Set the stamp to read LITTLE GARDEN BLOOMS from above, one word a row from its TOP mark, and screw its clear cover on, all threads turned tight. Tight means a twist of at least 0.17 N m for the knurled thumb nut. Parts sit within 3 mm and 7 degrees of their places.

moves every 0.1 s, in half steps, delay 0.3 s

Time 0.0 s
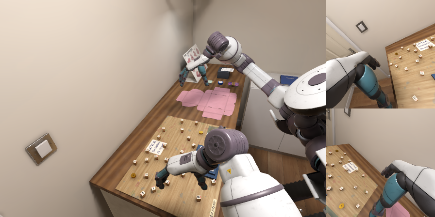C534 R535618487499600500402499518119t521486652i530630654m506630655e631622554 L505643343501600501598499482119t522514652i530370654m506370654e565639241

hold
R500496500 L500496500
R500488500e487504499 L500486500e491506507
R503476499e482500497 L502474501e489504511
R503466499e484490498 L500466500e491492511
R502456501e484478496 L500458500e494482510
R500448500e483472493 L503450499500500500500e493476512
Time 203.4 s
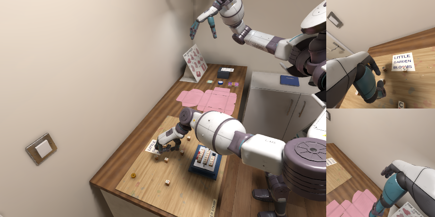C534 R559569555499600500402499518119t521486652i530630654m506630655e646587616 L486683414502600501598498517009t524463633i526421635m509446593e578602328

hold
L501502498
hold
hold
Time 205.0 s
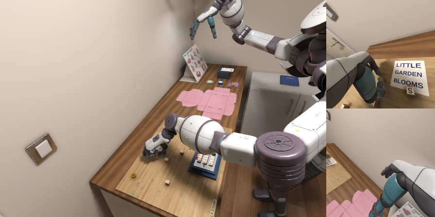C534 R559569555499600500402499518119t521486652i530630654m506630655e646587616 L475692415501600501597499524011t524464633i526420635m509446593e572607337

Li500505500
Lt500498500i500505500
Lt500498500i500505500
Lt500502499i500501499
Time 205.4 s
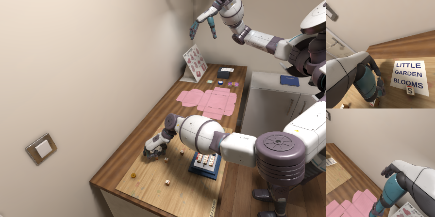C534 R559569555499600500402499518119t521486652i530630654m506630655e646587616 L475692415501600501597499524004t524459634i526425635m509446593e572607337

Lt501498498i501502498m500500499
Lt501495497i501504497m500501496
Lt501493497i501505497
L500498500m500500496
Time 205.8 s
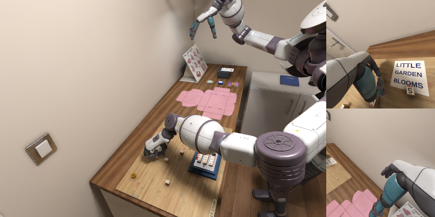C534 R559569555499600500402499518119t521486652i530630654m506630655e646587616 L475692415501600501597499524003t524460633i527427635m509446593e572607337

L500484500t501493497i501507497m500500496
L502464501m500500496
L511442500500502500500m500500496e510470480
L527430498499506502500e517462470
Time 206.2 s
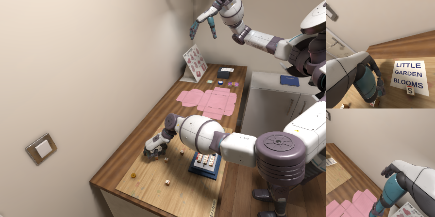C534 R559569555499600500402499518119t521486652i530630654m506630655e646587616 L474691415501600501597499524003t524460633i527427635m509446587e572607337

L563438493499514502500m500500496e535468447
L599460491499522502500e554482427
L620484487498526504500m500500497e562490422
L628496488500528504500m500499498e572496419
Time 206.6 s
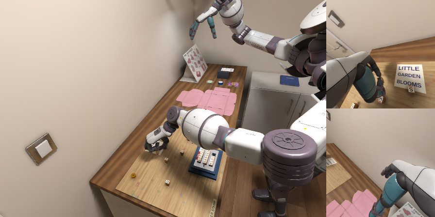C534 R559569555499600500402499518119t521486652i530630654m506630655e646587616 L481678415499600501598501519003t524460633i527427635m509446583e576600330

L632504489501530503500e574500425
L631502491501530503500e577498428
L634506490499530502500m500499499e579502433
L632502489501530503500e585502435
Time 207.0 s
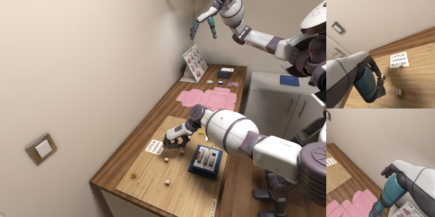C534 R559569554499600500402499518119t521486652i530630654m506630655e646587616 L508675413495600501600505498003t524460633i527427635m509445580e591599313

L633506487502530501500e587500441
L626514489502528501500
L592520492502520501500
L554528496501512498500
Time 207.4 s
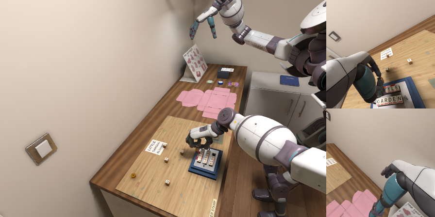C534 R559569555499600500402499518119t521486652i530630654m506630655e646587616 L537676411492600502597508476004t524460633i527427635m509444579e609599299

L520520499501506498500
hold
L500502500
hold
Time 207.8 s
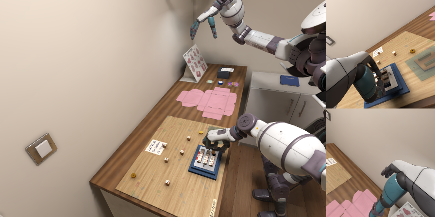C534 R559569555499600500402499518119t521486652i530630654m506630655e646587616 L551680410491600504594510466004t524460633i527427635m509444579e618601294

hold
hold
hold
L500502500
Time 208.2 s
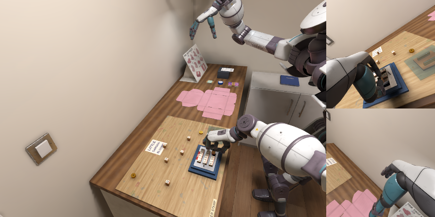C534 R559569555499600500402499518119t521486652i530630654m506630655e646587616 L551680410491600504594509466004t524460633i527427635m509444579e619601294

hold
hold
hold
L503506499500502500500
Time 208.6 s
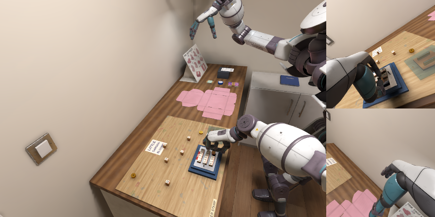C534 R559569555499600500402499518119t521486652i530630654m506630655e646587616 L551680410492600504594509466004t524460633i527427635m509444579e619601294

L503512499
L502518501
L501518503
L500518500
L500514500
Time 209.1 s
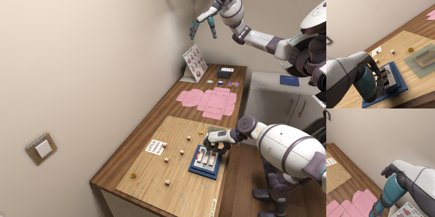C534 R559569555499600500402499518119t521486652i530630654m506630655e646587616 L551683410492600504593509465004t524460633i527427635m509444579e619602294

L500510500
L500506500
L501504498499500497500
L501502498497500492500
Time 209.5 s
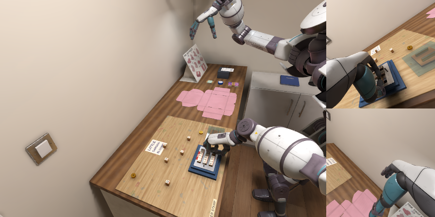C534 R559569555499600500402499518119t521486652i530630654m506630655e646587616 L551686411492600504593509465004t524460633i527427635m509444579e618603294

L498500499495500487500
L497502501493500486500
L499502502495500491500
L500504500
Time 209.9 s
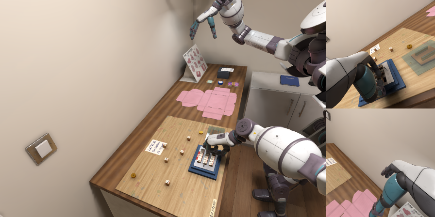C534 R559569555499600500402499518119t521486652i530630654m506630655e646587616 L552686410497600502594503465004t524460633i527427635m509444579e616602295

L500504496502500501500
L499502493506500502500
L499502493
hold
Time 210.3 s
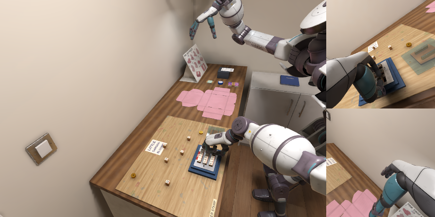C534 R559569555499600500402499518119t521486652i530630654m506630655e646587616 L551687410501600500594499465004t524460633i527427635m509444579e615602296

L500500500
hold
Lt501494498i501505498
L503500499t500498499i500502499
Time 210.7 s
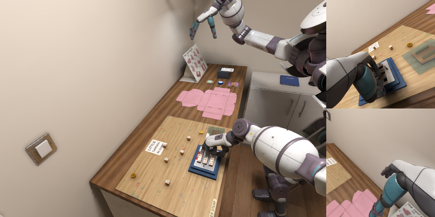C534 R559569555499600500402499518119t521486652i530630654m506630655e646587616 L551687409500600502594501465004t524460633i527427635m509444579e616602295

Lt500501500i500499500
L505498498
L508494497t500502500i500499500
L505480498t500502500i500499500
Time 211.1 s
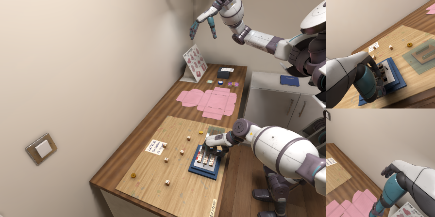C534 R559569555499600500402499518119t521486652i530630654m506630655e646587616 L551687409500600502594501465004t524460633i527427635m509444579e616602295

L495468502t500504500i500498499e498482499
L454470518500496500500t500503500i499497499m500501503
L411480537500494500500t500501500m500500507
L387492549500494500500m500500507
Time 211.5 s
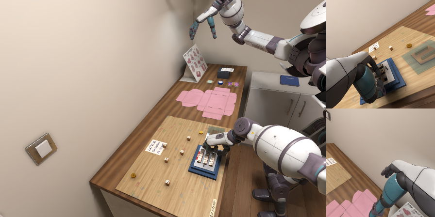C534 R559569555499600500402499518119t521486652i530630654m506630655e646587616 L552683409500600502594501465007t524462633i527424635m509444579e617600295

L382498551498492499500i500499500m500500508e409500564
L384500552498492499500m500500507e411498569
L386496551499492502500m500501506e416494574
L387498549499492502500e425502573
